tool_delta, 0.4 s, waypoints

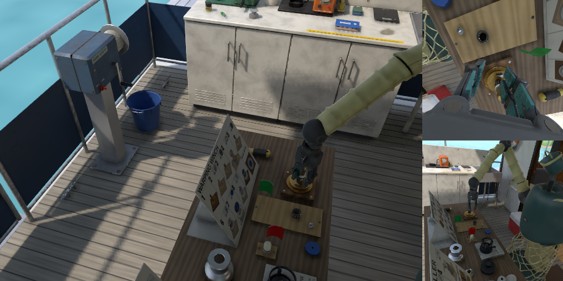R 347 1001 880, 0 100 0, -63 0 78, 42. Camera 1960, 0 68 74, 100 0 0

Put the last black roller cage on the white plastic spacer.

R565451572500500500500
